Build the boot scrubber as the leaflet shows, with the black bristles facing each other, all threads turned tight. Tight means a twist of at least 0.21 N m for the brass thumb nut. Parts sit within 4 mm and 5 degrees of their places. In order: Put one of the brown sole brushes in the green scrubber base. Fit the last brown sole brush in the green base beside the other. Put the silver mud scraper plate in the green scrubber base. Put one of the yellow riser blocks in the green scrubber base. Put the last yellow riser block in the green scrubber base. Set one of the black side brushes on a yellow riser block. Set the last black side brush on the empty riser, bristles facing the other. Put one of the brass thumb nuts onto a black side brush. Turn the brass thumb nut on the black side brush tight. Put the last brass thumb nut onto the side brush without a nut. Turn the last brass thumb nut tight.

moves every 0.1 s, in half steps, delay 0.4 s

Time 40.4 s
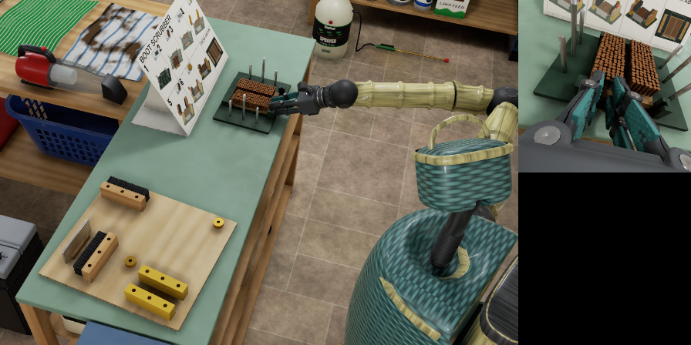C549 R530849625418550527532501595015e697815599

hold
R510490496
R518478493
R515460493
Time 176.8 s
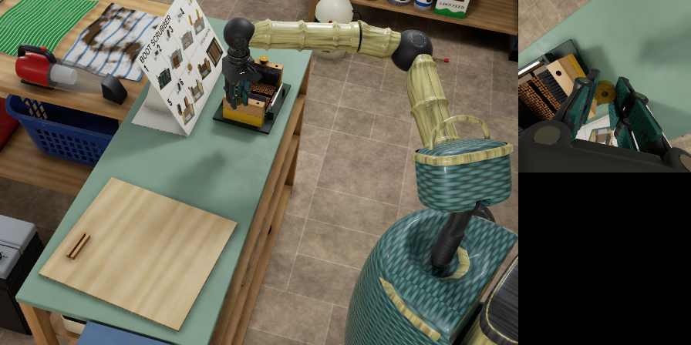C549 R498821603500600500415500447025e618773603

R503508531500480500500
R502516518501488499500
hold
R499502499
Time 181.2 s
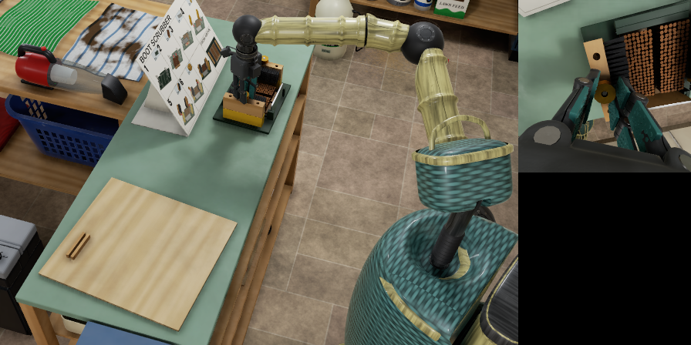C549 R503829615500600500586500551025e622762599

R500502503500608500500
R500502503501610499500
R500502503501610499500
R501502501501610499500
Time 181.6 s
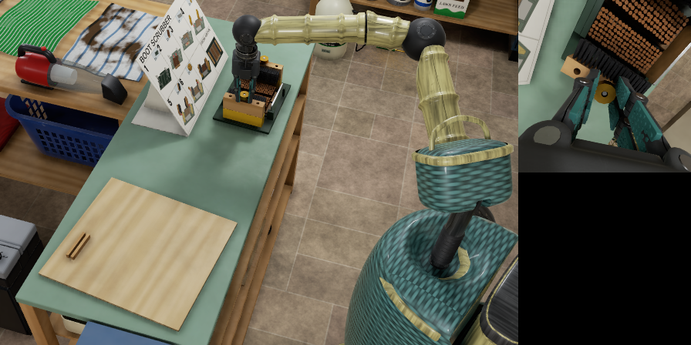C549 R503829615500600499597500477025e621758597

R501502501501610499500
R501502501501604499500
R501502501501578499500e486468478
R500504500499548499500e468434450
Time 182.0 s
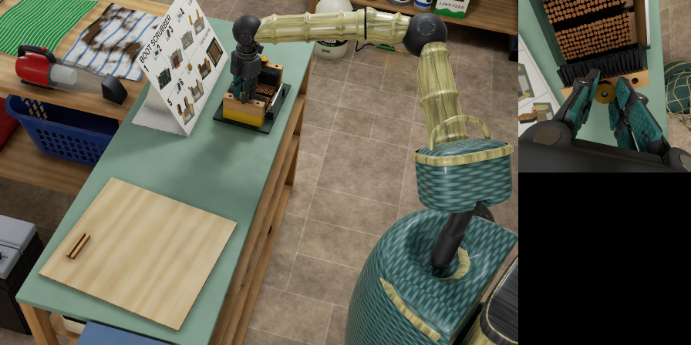C549 R503829615500600499550499413025e620751593

R501504501500534497500e445404416
R501502501501532499500e433404402
R501502501503530497515e436424410
R503502503503518497500e457458444
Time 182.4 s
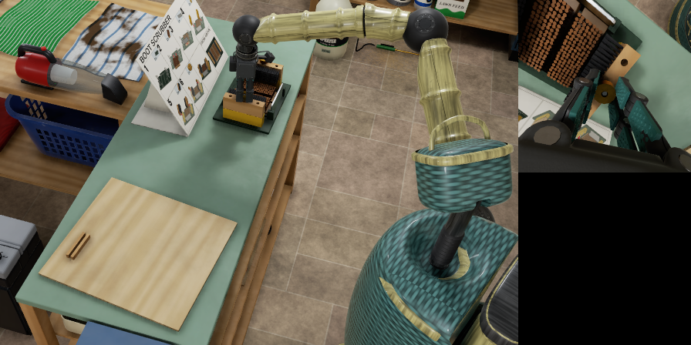C549 R503829615499600499494499400025e616741586

hold
hold
R500498500501494499500
R497498497500466500500
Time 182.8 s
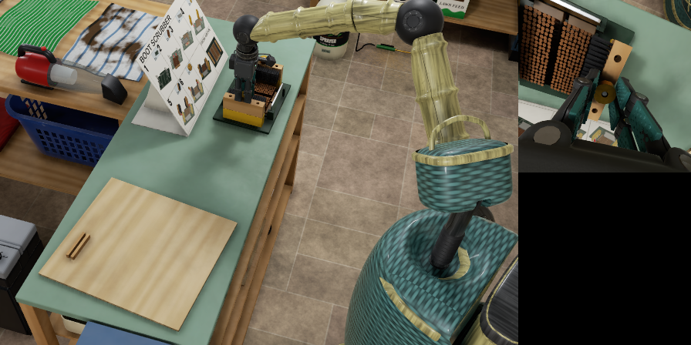C549 R503829616500600499475499403039e605726569

R499500499500434500500
R501500501500410500500
R500500500500398500500
R500500497500394500500
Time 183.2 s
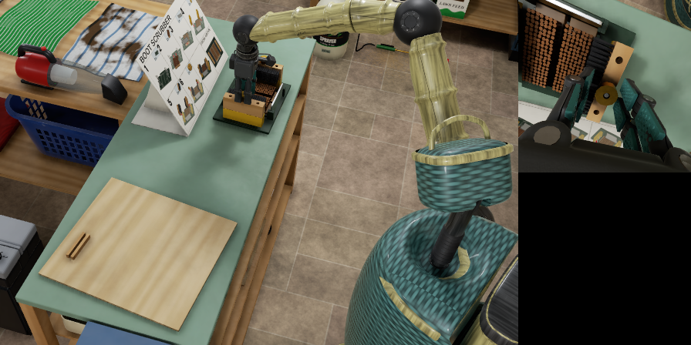C549 R504829616500600500479500402040e605726569

R500500497500392500500
R500500500500390500500
R500500500499392499500
R499500499497394500500
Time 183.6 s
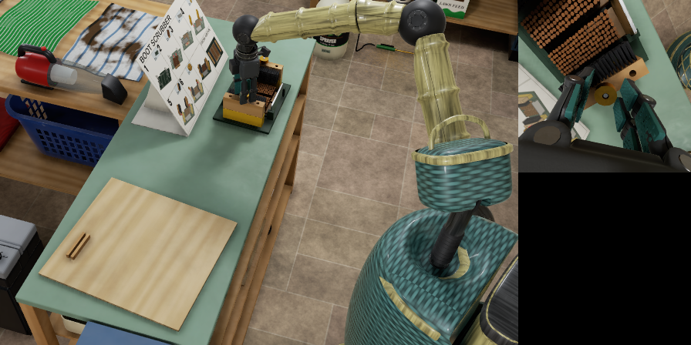C549 R504829616500600500546500411040e610732577

R499500499499392501500
R500500500500392500500
R499500499500392500500
R497500497500392500500
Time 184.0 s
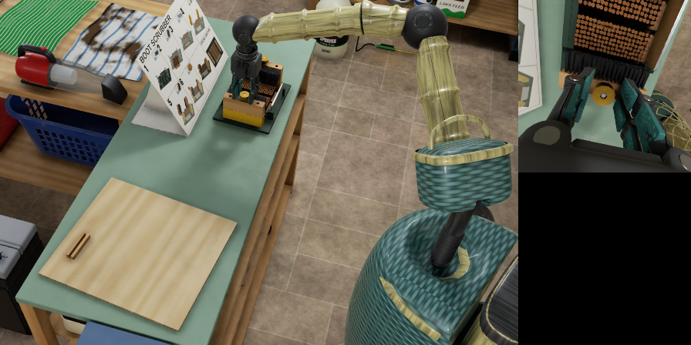C549 R504829616501600499598499483040e616742587

R501500499500392500500
R501500499500392500500
R499500499500392500500
R499500499500390500500
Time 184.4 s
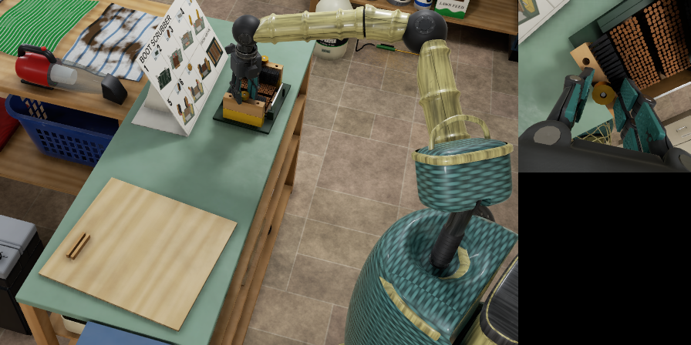C549 R503829616500600500586500551040e619748591

R499500499499392499500
R500500500499394499500
R500500500500396500500
R500500497500396500500
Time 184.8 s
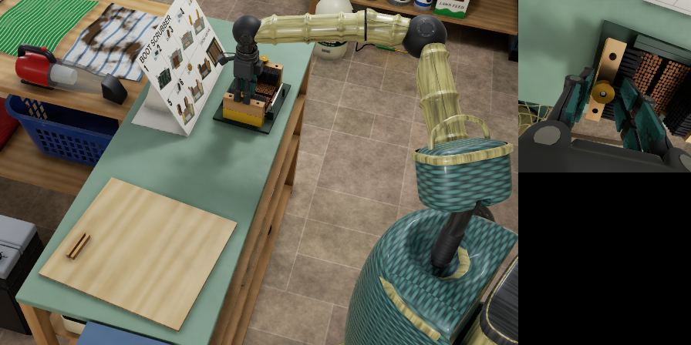C549 R504829616500600500521500598040e621755595

R500500497500398500500
R499500499499398499500
R500500500499396499500
R499498499500396500500
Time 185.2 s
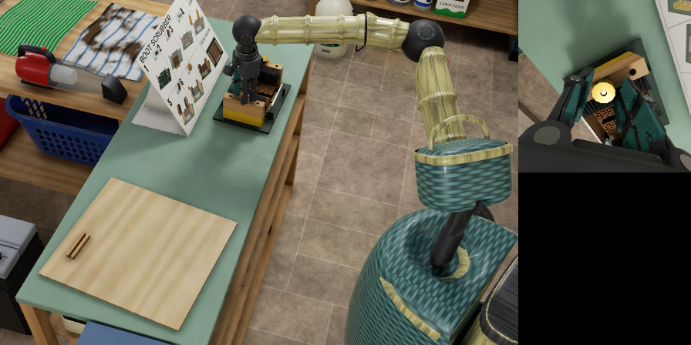C549 R504829616500600500437500578040e622762599

R500498497500396500500
R499500499500398500500
R499500499500398500500
R500500500500398500500
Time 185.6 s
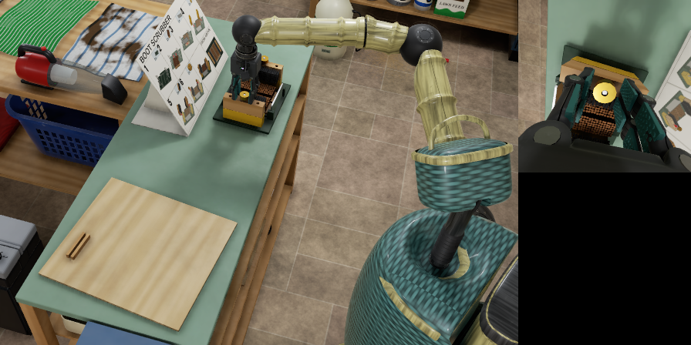C549 R504829616501600500402501521040e622766601

R500498500500396500500
R500500500500402500500
R500502497500414500500
R500500497500440500500
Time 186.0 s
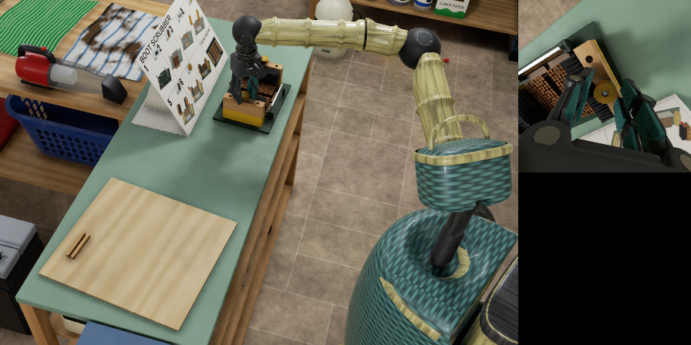C549 R503829616500600500415500447040e623770602

R499498499500472500500
hold
hold
hold
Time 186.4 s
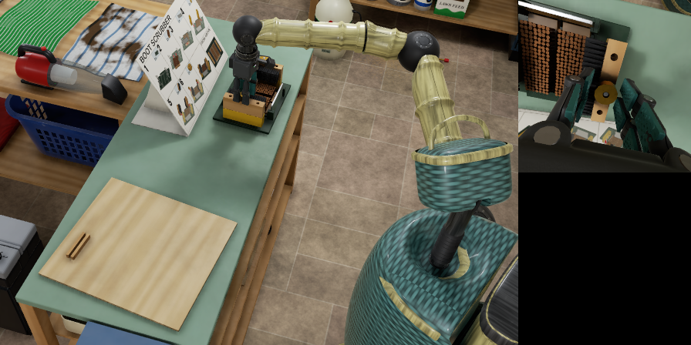C549 R504830616500600500471500404040e623774604

R501498499500500500460
hold
hold
hold
hold
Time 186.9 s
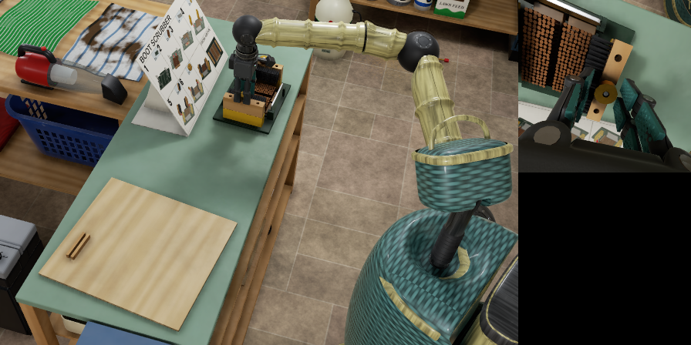C549 R503830616500600499474499403040e623774604

hold
R499500501501518499500
R499500501501548499500
R500500503500576500500
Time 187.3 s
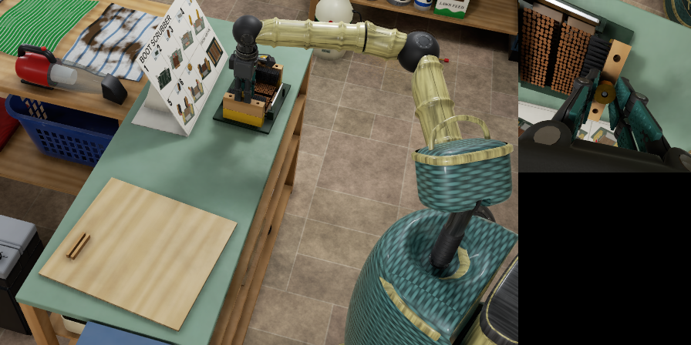C549 R504829615500600499475499403025e623774604

R500500503500592500500
R500500503501602499500
R500500503501606499500
R500500503500606500500
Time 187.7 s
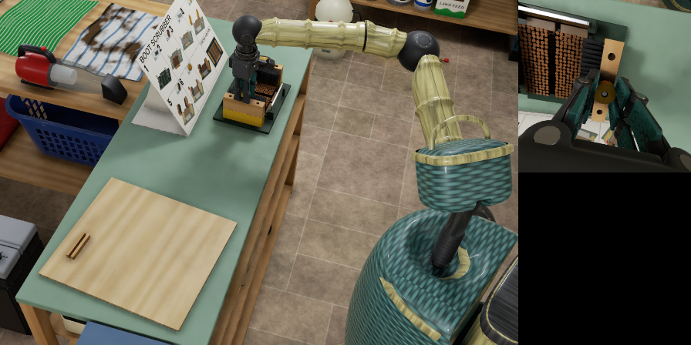C549 R504829615500600499445499416025e623773603

R500500503500604500500
R500500503501604499500
R500500503501606499500
R500500503501606499500
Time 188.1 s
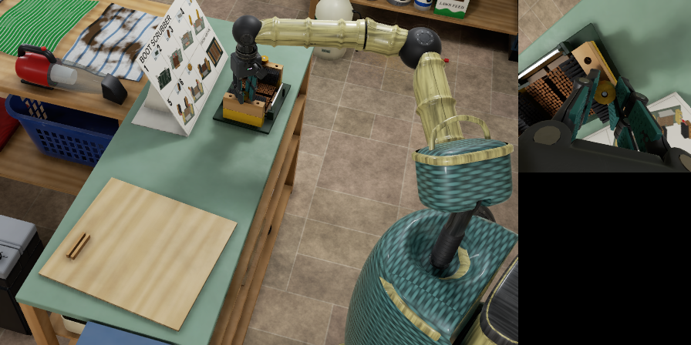C549 R504829615500600499403500477025e623769602

R500500503501606499500
R500500503500604500500
R500500503500606500500
R500500503501606499500
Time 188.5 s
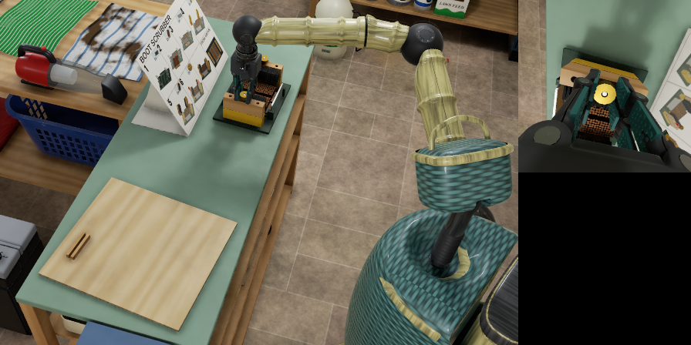C549 R503829615500600499410500543025e622765600

R500500503501606499500
R500500503500608500500
R500500503500612500500
R500500503501612499500
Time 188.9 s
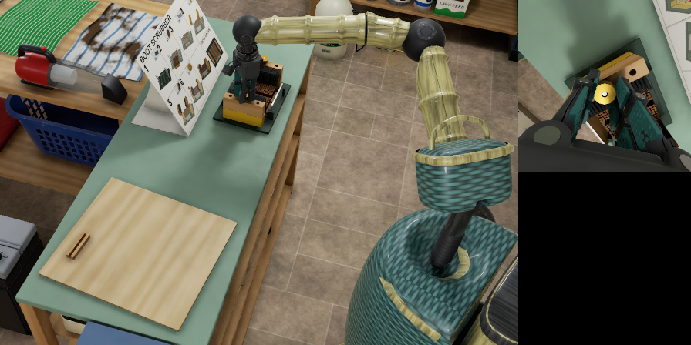C549 R503829615500600499467501594025e622760598

R500500503500610500500
R500500503500610500500
R500500503501610499500
R500500503501610499500
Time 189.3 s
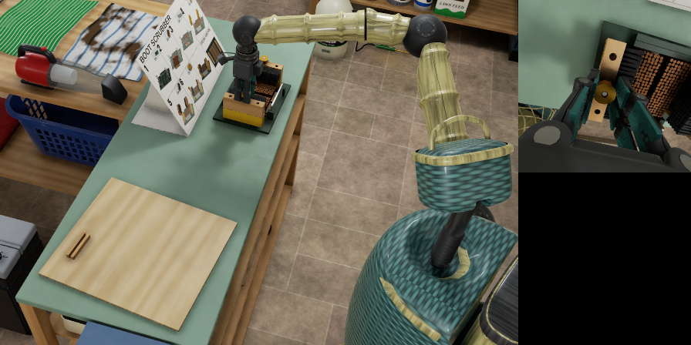C549 R503830615500600499544501590025e620754595

R500500503500610500500
R500500503501610499500
R500500503501612499500
R500500503501610499500
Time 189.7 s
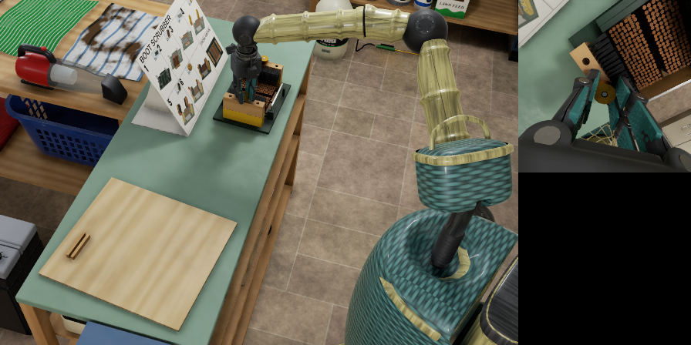C549 R503830615500600499598500519025e618746589

R500500503501610499500
R501500504501610499500
R501500504501612499500
R501500504501610499500
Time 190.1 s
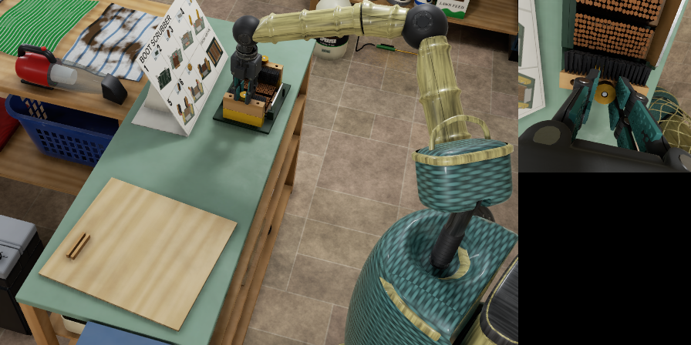C549 R503830615500600499587500450025e615740585

R500500503501598499500
R501500504501582499515
R501498504501550499500e477480472
R501498501499520499500
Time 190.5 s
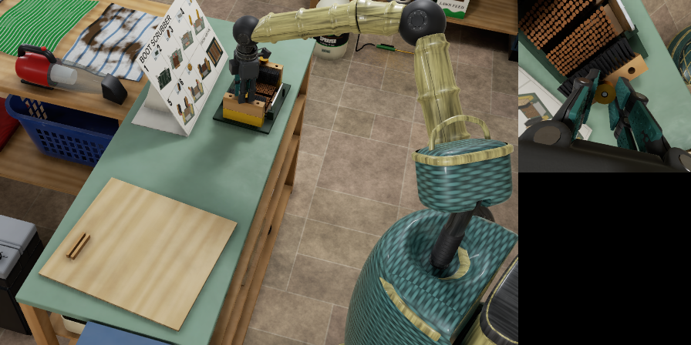C549 R503830615500600499514499401025e609730574

R499498499500504500500
R500500500500496500500
R501500499500470500500
R501500499500440500500
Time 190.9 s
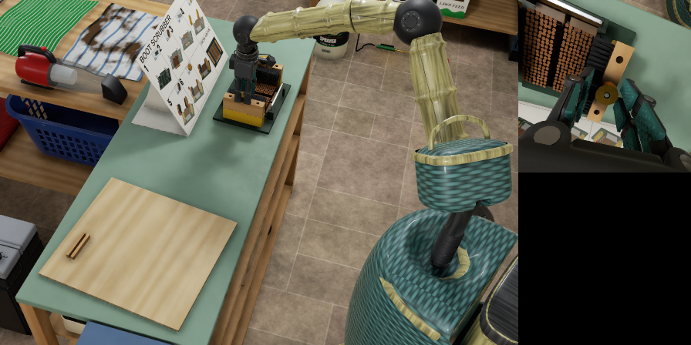C549 R504829616500600499474499403040e605726569

R500500500500416500500
R499500499500400500500
R499500499500392500500
R499500499500392500500
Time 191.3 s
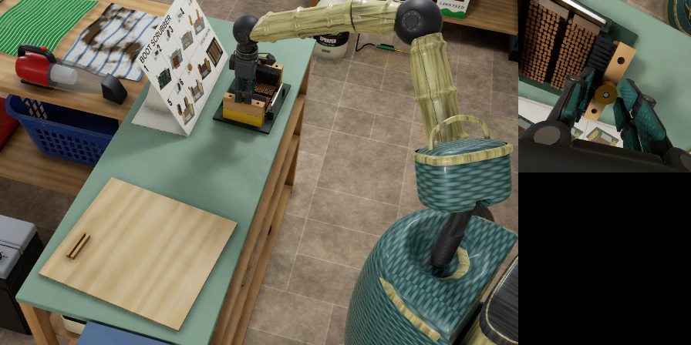C549 R504829616500600499489499401040e606727570

R500500500500392500500
R500500500500392500500
R499500499500392500500
R500500497500392500500
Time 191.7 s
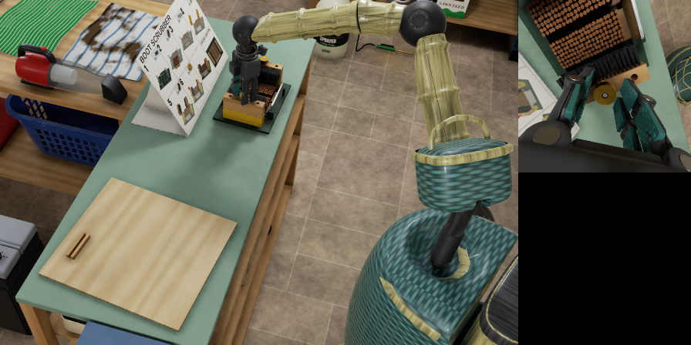C549 R503829616500600500568499426040e613736581

R499500499500392500500
R500500500500392500500
R500500500499390499500
R500500500499392499500
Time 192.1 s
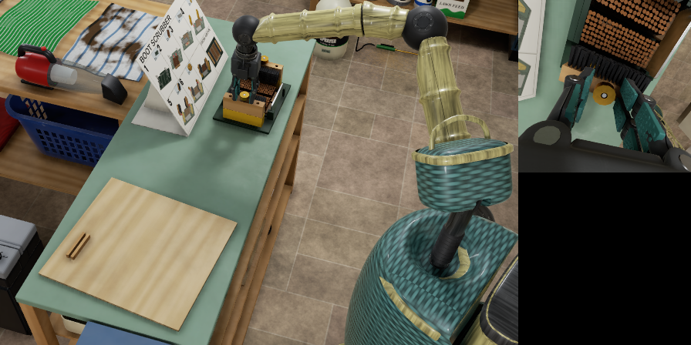C549 R503830616500600500600500499040e617744588

R499500499500392500500
R500500497499392501500
R501500499500392500500
R500500500500392500500
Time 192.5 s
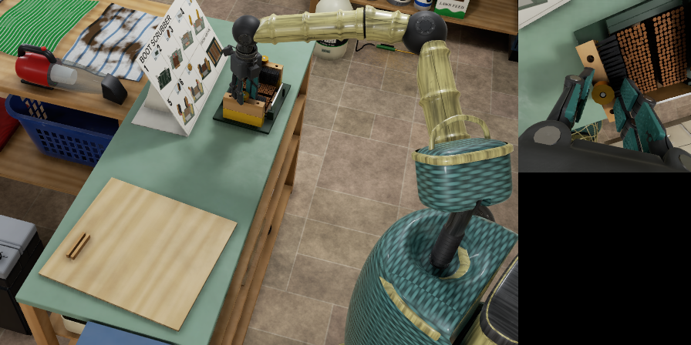C549 R504830616501600500576500565040e619750592

R499500499500394500500
R499500499500396500500
R500500497499396499500
R499500499499396499500
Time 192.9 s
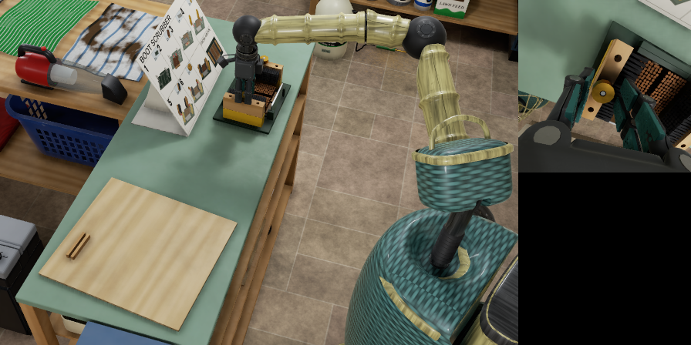C549 R504830616500600500505500600040e621757596

R499500499500396500500
R501500499500396500500
R500498500500398500500
R499500499500396500500
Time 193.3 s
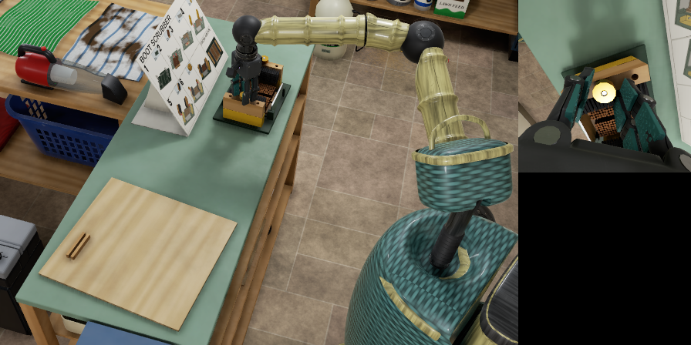C549 R503830616501600499426501568040e622764599

R499500499500396500500
R500498497500396500500
R501500499500396500500
R500500500500396500500
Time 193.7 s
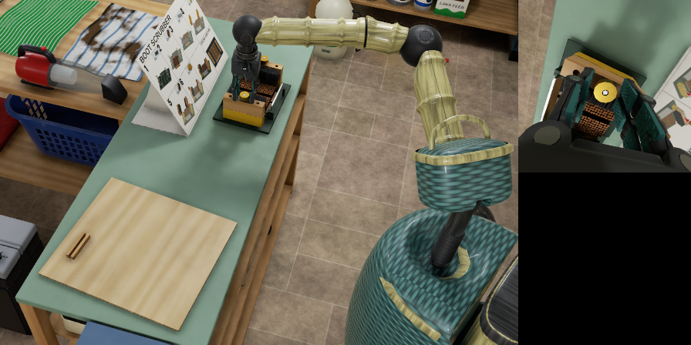C549 R504830616500600500400500506040e622767601

R499500499500402500500
R499500499500414500500
R499498499500432500500
R500498500500464500500
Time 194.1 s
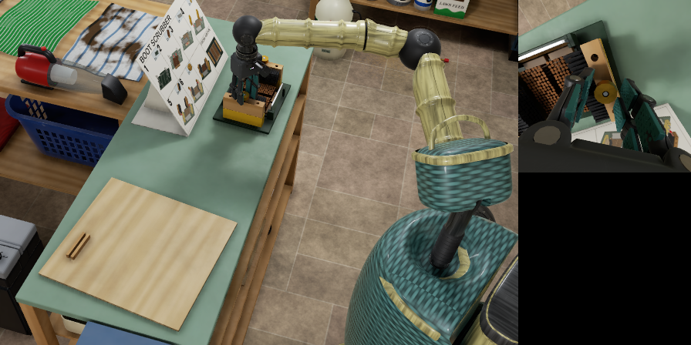C549 R504830616500600500425500434040e623771603

hold
R500500497
hold
hold
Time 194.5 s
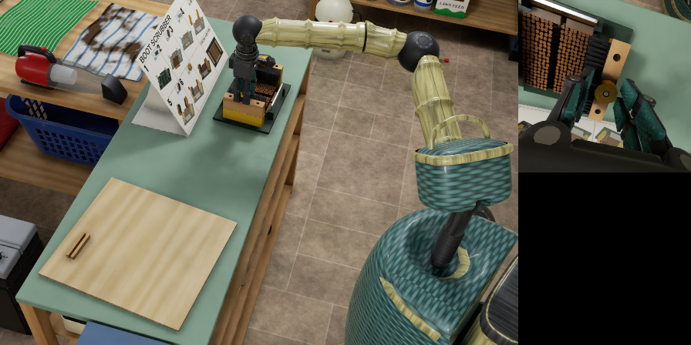C549 R504830616500600499474499403040e623774604

hold
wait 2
R500498497500500500460
hold
hold
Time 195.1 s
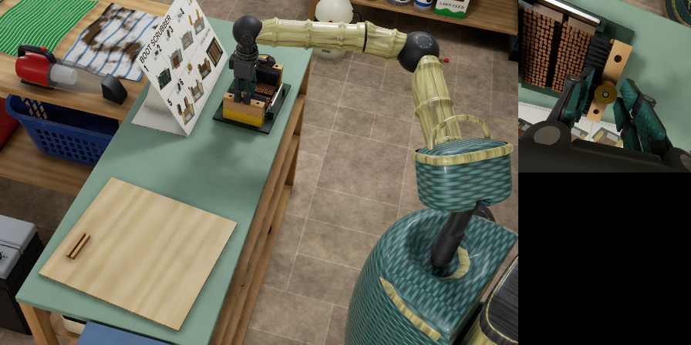C549 R504830616500600499474499403040e623774604

hold
hold
hold
R500500500501512499500
R500500500501540499500
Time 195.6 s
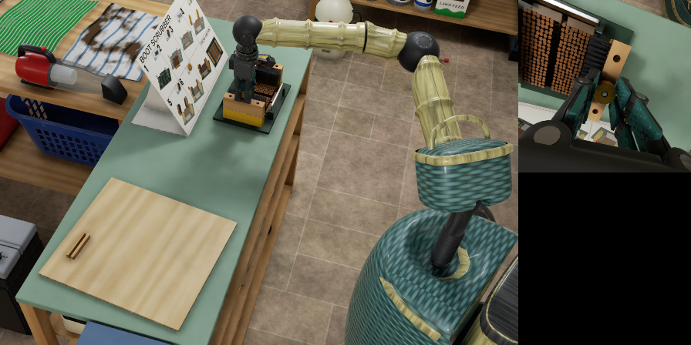C549 R504830615500600499474499403025e623774604

R500500500500570500500
R500500500500590500500
R500500500501600499500
R500500500501604499500
R500500500500604500500
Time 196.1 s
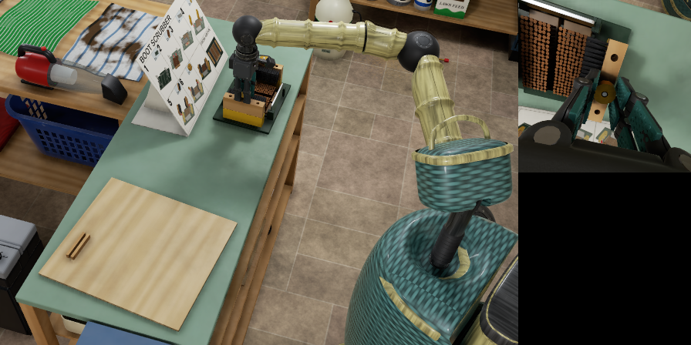C549 R504830615500600499462499408025e623774604

R501500501500604500500
R501500501501602499500
R500500500501604499500
R500500500500604500500
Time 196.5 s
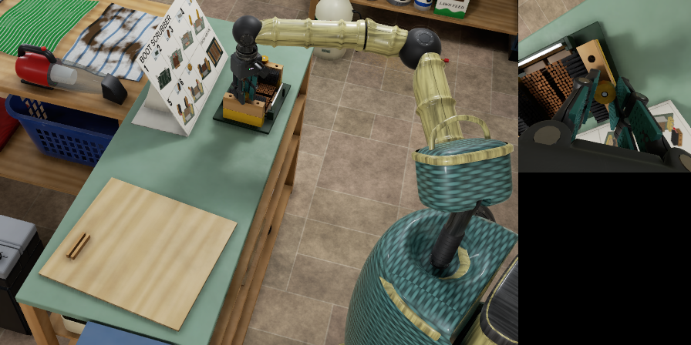C549 R504830615500600499406500465025e623769602

R500500500500602500500
R501500501501604499500
R501500501501604499500
R501500501500604500500
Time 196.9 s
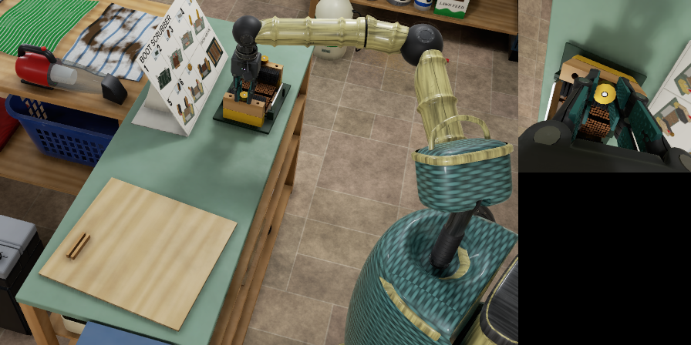C549 R503830615500600499409500541025e622764600

R501500501500606500500
R501500501501608499500
R501500501500608497500
R501500501500608500500
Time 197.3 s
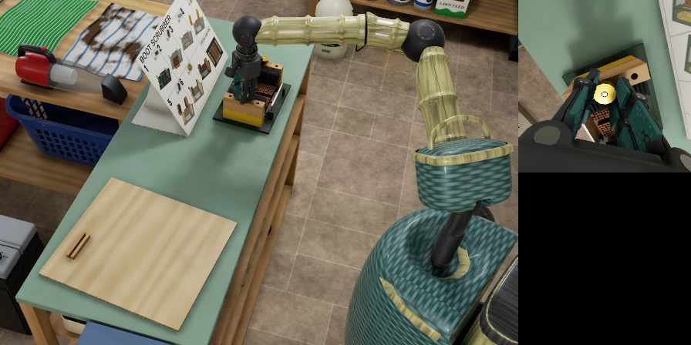C549 R503830615500600500463500593025e622759597

R501500501500608500500
R501500501501608499500
R501500501501610499500
R501500501500610500500
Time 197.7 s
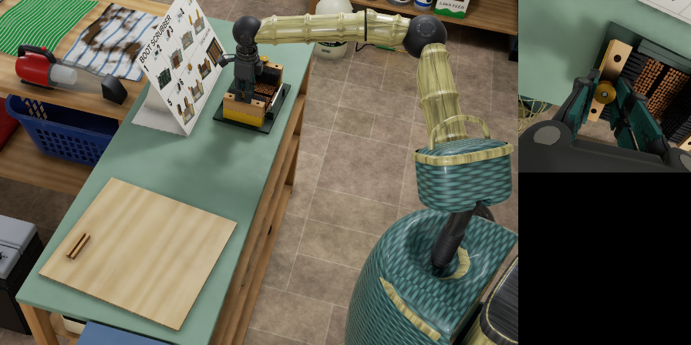C549 R503830615500600499532501595025e621755595

R501500501500610500500
R501500501501610499500
R501500501501608499500
R501500501501608499500
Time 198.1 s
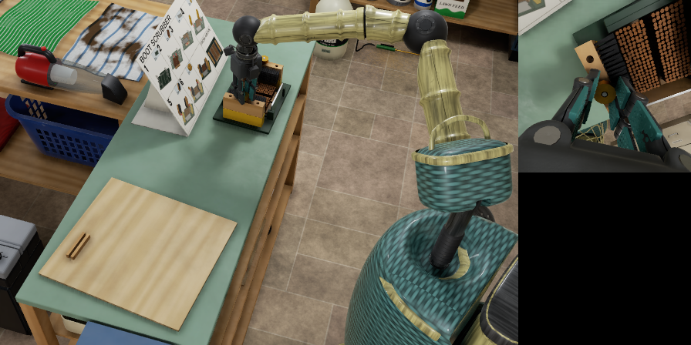C549 R503830615500600500591500542025e619748591

R501500501500608497500
R501500501500608497500
R501500501501608499500
R501500501501608499500
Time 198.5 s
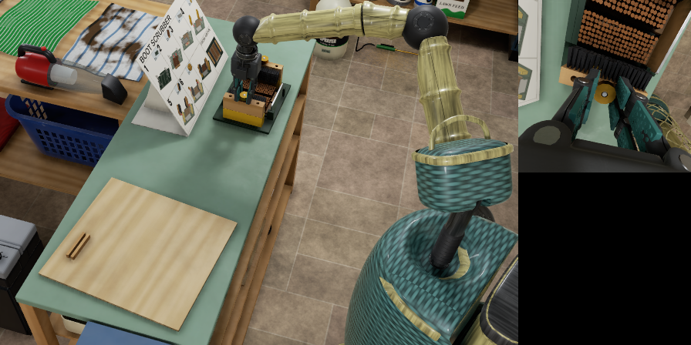C549 R503830615500600500592500462025e616740585

R501500501500600497500
R501500501500586497515
R501498501501556499500e474474466
R501498501
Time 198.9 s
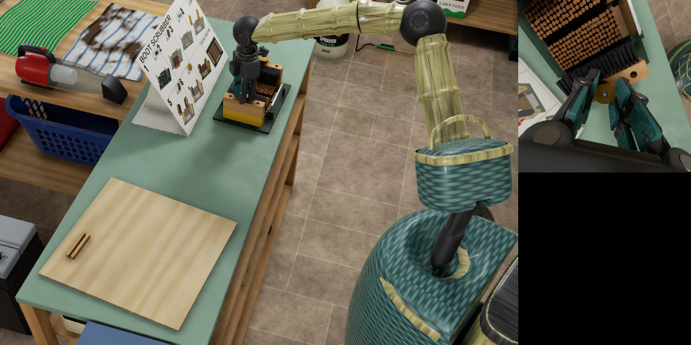C549 R503830615500600499527500404025e609730575

R499498499500504500500
R500500500
R500502500500476500500
R500500497500444500500
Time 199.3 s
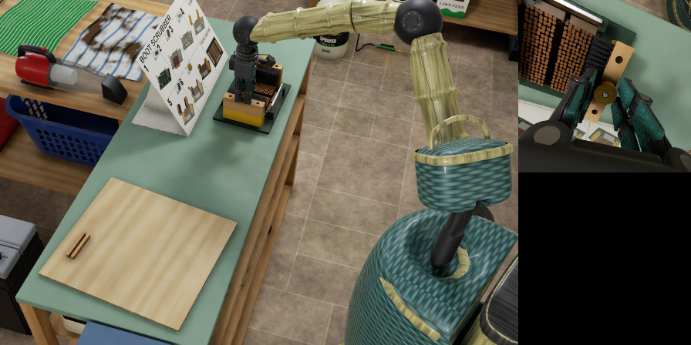C549 R504830616500600500476500403040e605726570

R500500497499420499500
R500500500499402499500
R500500500500394500500
R500500500500392500500
